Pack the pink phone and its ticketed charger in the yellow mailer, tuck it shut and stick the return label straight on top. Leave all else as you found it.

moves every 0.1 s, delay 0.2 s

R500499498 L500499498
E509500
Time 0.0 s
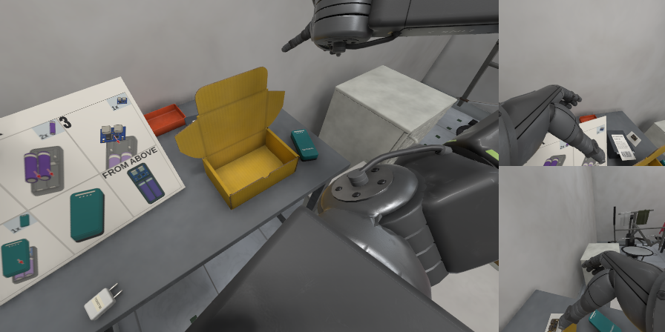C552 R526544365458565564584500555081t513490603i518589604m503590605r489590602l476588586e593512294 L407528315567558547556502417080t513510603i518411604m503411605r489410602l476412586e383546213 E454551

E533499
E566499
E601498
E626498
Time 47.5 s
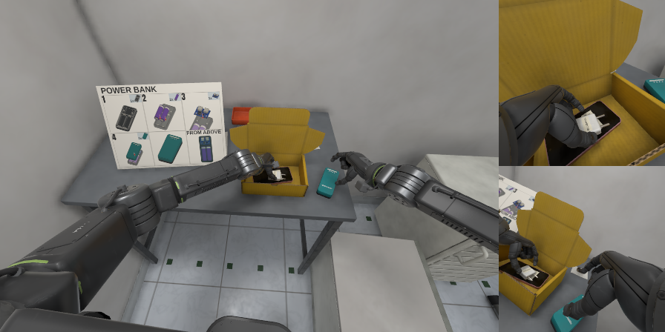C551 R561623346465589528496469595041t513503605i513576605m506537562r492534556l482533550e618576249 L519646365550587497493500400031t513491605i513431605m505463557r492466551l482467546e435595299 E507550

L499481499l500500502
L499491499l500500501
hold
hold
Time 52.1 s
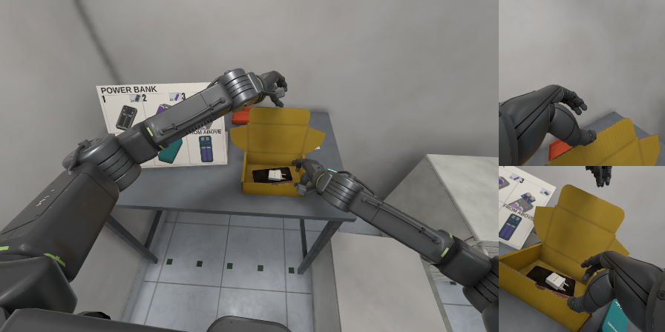C551 R533635347469591528506473596048t513515604i520587605m505563605r492534556l482533550e600596260 L520587383552581528485540410036t513486605i520436606m505436606r492466556l483467550e431575309 E507550

Rt500501500i500493500 Lt499500500
Ri500489500 Lt500502500
Ri500488500r500500501l500500501
Ri500488500 Ll500501500
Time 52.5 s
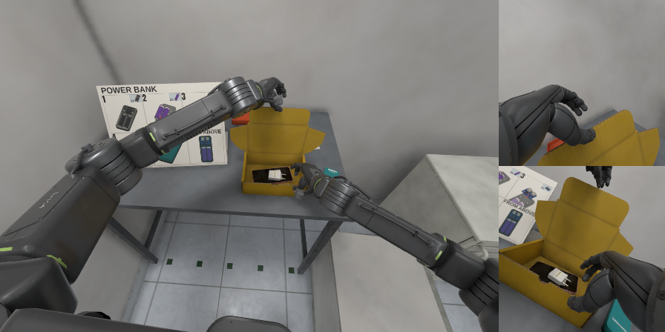C551 R533637347469591528506472596043t513515604i520579605m505562605r492534555l482533550e600597260 L520589383552581528485541410033t513484604i520438606m505438605r491466555l482467550e431576308 E507550

Ri500489500
R499499500t500502500i501500500m500499500 L500499498
Rt501509499i500499500m500496499r500500498l501500498
Rt500499500i500496500m501500500r500500499l501500500
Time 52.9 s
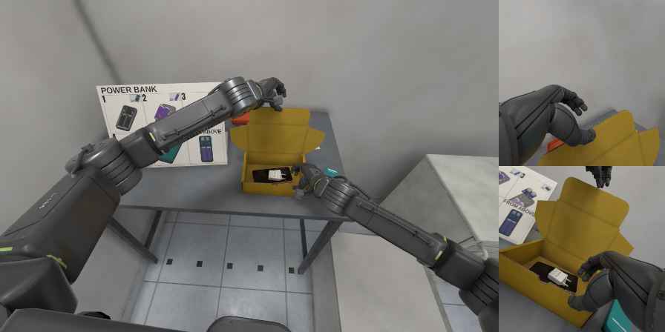C551 R533637347469591528506472596035t513517604i520567605m505562605r492534556l482533550e600597260 L520589383552581528485541410033t513483604i520438606m505438605r491466556l482468550e431576308 E507550

Rt500502500i500496500m500499500 L500499499
Rt499495501i500495500m500502501r500500501
Rt500497500
hold
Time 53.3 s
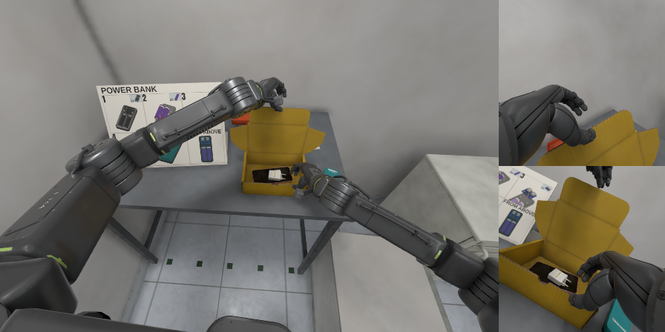C551 R533637347469591528506472596032t513518605i520564606m505561605r492534555l482533550e600597260 L520589383552581528485541410033t513483604i520438606m505438605r491466556l482468550e431576308 E507550

R499501499t500501500i500498500m500499500 L499501498i500501500m500501500
R499506499i500498500 L499505499t500495499i500504499m500503499r500500499l500500499
R498512500t500503500i500497500m500497500 L498510499t500497500i500503500m500503500r501500500l501500500
R499516500t500505499i500497499m500497499r500500499l500500499 L498513499t500495499i500503499m500503499
R499517500t500501500i500499500m500499500r499500500 L499515499t500502500i500499500m501500500
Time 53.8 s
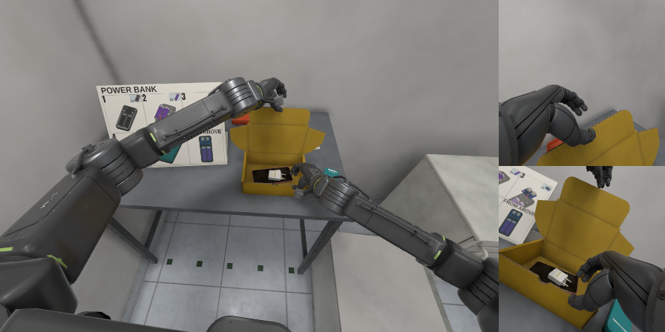C551 R533638347469591528506472596030t513518605i520561605m505561605r492534556l482533550e599598260 L520590383552581528485541410029t513481604i520440605m505439605r491466555l482468550e431577308 E507550

R500517499t500503500i500498500m500498500r499500500 L499516499t500501500i500501500m500501500
R499514498t501510498i499495499m500495499r500500499l500500499 L500514499t501490498i499505499m500505498r499500499l500499499
R499509499t500501500i500498500m500498500r501500500l500500501 Lt502478494i499512497m499511496r499500497l500500498
R499504499l500500501 L500504498t503472490i499514496m499513495
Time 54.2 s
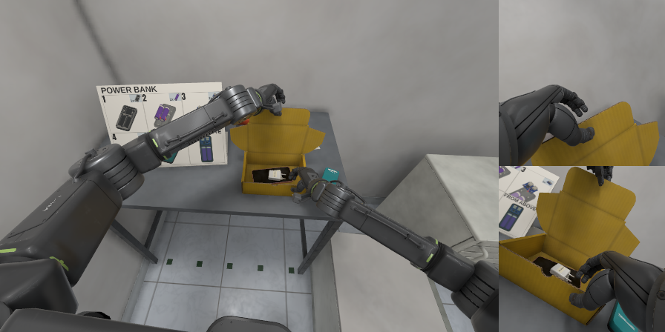C551 R533644348469591528506472596025t513521604i520558605m505558605r491534555l482533550e597600259 L520595383552581528485541410027t513481604i520441605m505441605r492466555l483468550e431580307 E507550

Rr500500501 Lt502481493i499509498m500508498r500500498l500500498
Rt500502500i500497500m500497500 Lt500493498r500500498l501500498
Rt500504500i500495500m500495500 Lt501486493i499510496m500505498r500500498
Rt500505500 Li499511496m500506498r500500498l501500498
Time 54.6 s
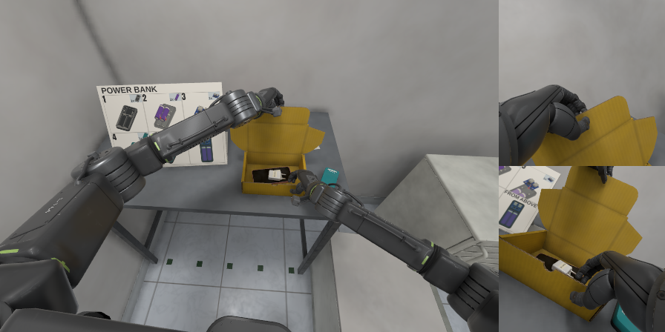C551 R533646348469591528506472596022t513522604i520557605m505556605r492534555l482533550e597601259 L520597383552581528485541410000t515463600i519450603m505453601r491465552l482467548e431580307 E507550

Rt500504500i500495500m500495500 Lt501483492i498513495m500508497r500500498l500500498
Rt500504500i500495500m500495500 Li498514496r500500498
Rt500499500i500495500m500495500 Li498514495m499508497r500499498l500500498
Ri500495500m500495500 Lt501482491i498515494m499510496r500499498
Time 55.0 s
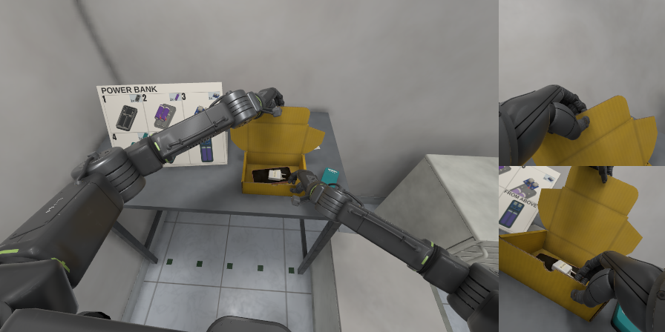C551 R533646348469591528506472596012t513526604i520551605m505550605r492534556l482533550e597601259 L520597383552581528485541410000t515462600i519451604m506454601r492466550l482467545e431580307 E507550

Ri500495500m500495500 Li498516494l500499499
Ri500495500m500495500
Rt500507499i499497499m500498499l500500499 Lt501481490i498516493m498511495r500499499
Rt500501500i500500499m500499500
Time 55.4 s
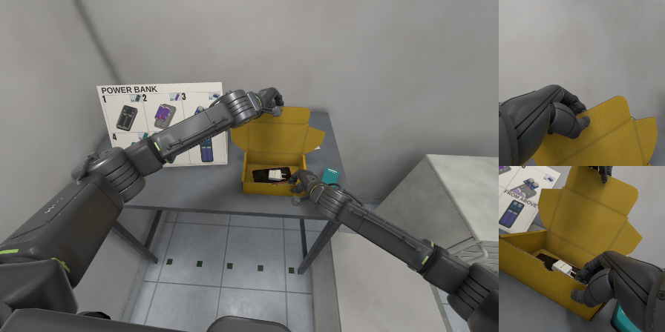C551 R533646348469591528506472596007t513525604i520545606m505544605r492534556l482533550e597601259 L520596383552580528485541410000t516463601i521452605m507455602r492465548l482467544e431580307 E507550

Rt500503500i500499500m500499500
Rt501511496i499494498m500495497r500500499 L500502498502501500500
Rt502523490i497488495m499489493r500500497l501500498 L500503495509501499500
Rt504530484i496485492m498487491 L500504492516500497500t499479489l500499499
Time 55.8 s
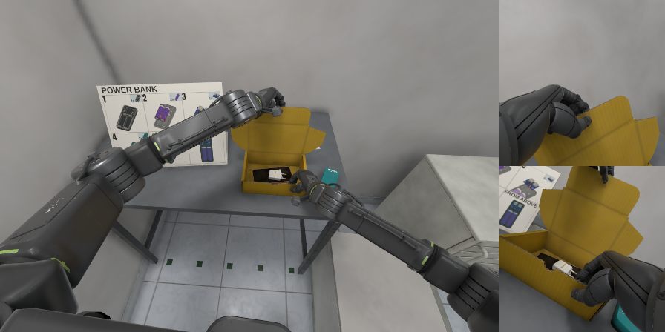C551 R533646348469591528506472596003t513527605i520543605m505542605r492534556l482533550e597601259 L520596383552580528485541410000t517464601i523453605m507456603r492464547l482466544e431580307 E507550

Rt503528486i496486493m498488493 L500505489521500496500
Rr500500498l501500498 L499507487523500496500
Ri496485493r500500498 L499508485522500497500e500539474
Rm498487492r500500498l500500498 L499510483520500497500e502538472
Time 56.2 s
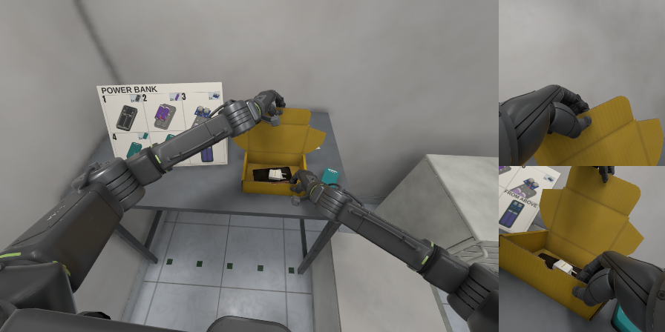C551 R533646348469591528506472596000t513531603i519541605m506540604r492534553l482533548e597601259 L519597381555573541486556418000t517464601i523453605m507456603r492464547l482465543e430590302 E507550

L500513482518500496500
Rr500500498l500500498 L500515482516501496500
L500517484511501497500t499479488i494513494m497509495
L500519487
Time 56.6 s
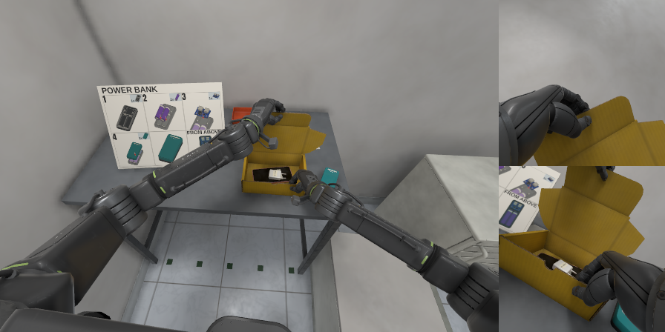C551 R533646348469591528506472596000t513531603i520541605m505540604r492533551l482533546e597601260 L519598377556560556488573433000t518463601i523452605m507456603r492464547l482465543e430601293 E507550

R500500500i495485492r500501498l500501499 L500521489502500498500
L500520491t500487493i497510496m499507496
L499519491499500498500t501497499i500502500m500503499
L499518491497501499500t502501500i501498500m501501500
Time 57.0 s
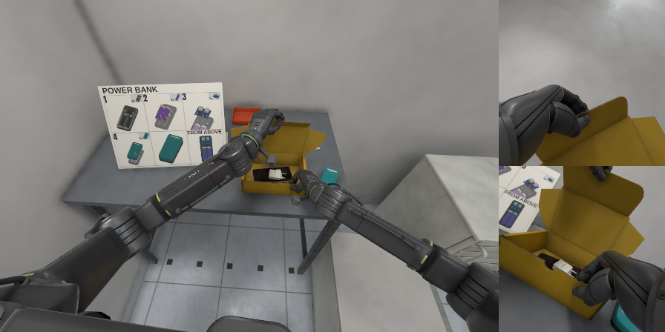C551 R533646349469591528506472596000t513530603i520541605m505540604r492534549l482533544e597601260 L519602372557555561489579439000t515462601i521452605m505453604r492464547l482465542e431608287 E507550

L499519492496501500500t502501500i502497500m500501500
L499520492495500500500t502499499i501499500m500503499
L499520494495500501500t501500499i501499500m500503499
L500520495495500501500t501503499i500495500m500501498l500500501
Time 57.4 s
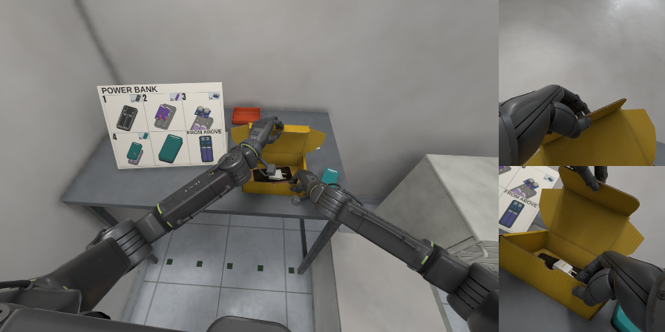C551 R533646348469591528506472596000t513530603i520541605m505540604r492534548l482534544e597601259 L519607369558556559489577438004t516466602i522450605m506448605r492464547l482465542e431610283 E507550

L500521497493500501500t499508501i499493500m499498499r500500503
L501521498491500501500t498508501i498495500m499500499l501501504
L501519500490500502500t497512502i498495501m498498500r500501503l500501503
L500516501490500502500t498509501i499496500m498498500r500502504l500501505
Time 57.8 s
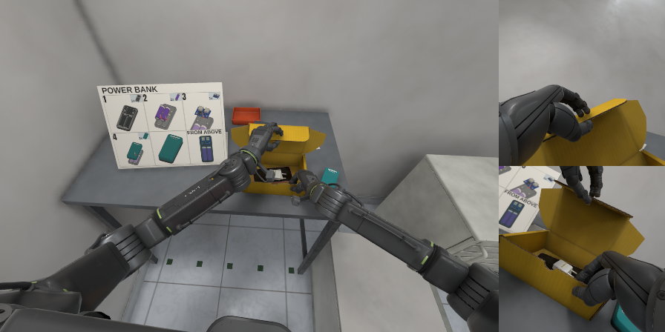C551 R533646348469591528506472596000t513530603i520541605m505540604r492534548l482534544e597601259 L518613367557559557489574434018t515474603i522445605m507441605r492464549l482465543e431611282 E507550

L499514501491500502500i499495500m498497500e494489512
L499508501493500501500m498499500r500500503l501501503
L499497500495500501500m498500500r500500502
Rt501518492i497490495m499492495r500501499 L497485499496500500500i500499500r500500502
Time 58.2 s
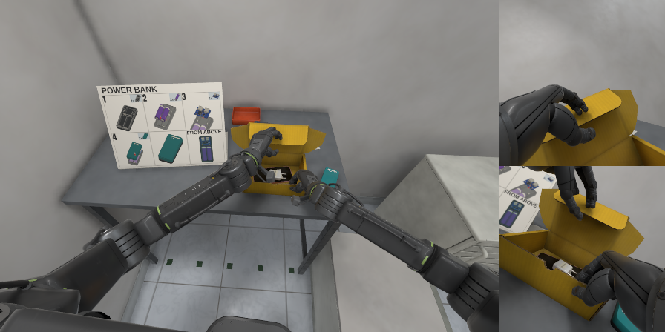C551 R533646348469591528506472596000t513530603i520541605m505540604r492534548l482534544e597601259 L518618367556566550488567427032t513483604i520439605m506436605r492466553l482467549e429609285 E507550

Rt500504499i499498499m500498499r500501500 L493472501494499499500
Rt500499500i500501500m500501500r500499500 L487465503491498496500m499502500
Rt500499500i499501500r500499500 L479464507487497494500m500502500
R499494499t500499500i500502500m500502500 L470468509483496492500
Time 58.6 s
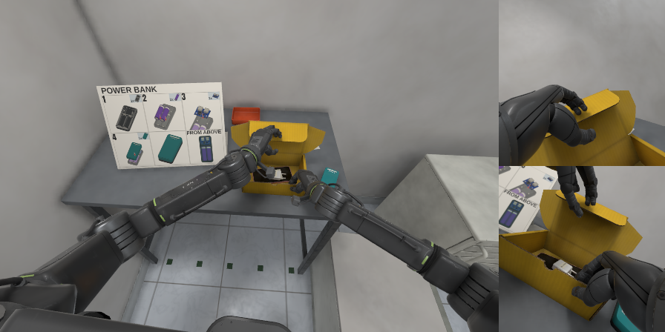C551 R533646348469591528506472596000t513529604i521541605m506540604r492535548l482534544e597601259 L517613367556568547489563423033t513483604i520438605m504437605r492466555l482467550e425604289 E507550

R500481499500501500500t500499500i500502500m500503500 L460478509481496491500
R502467501499502501500t500497500i500504500m499504500 L452487508480495491500m501500500e462473504
R508457505497504503500t500491500i500513501m500513501r500500502l500500501 L447494507480495490500e460473499
R517456512495505506500t500496500i500507500m500508500r500501504 L445499509480495491500
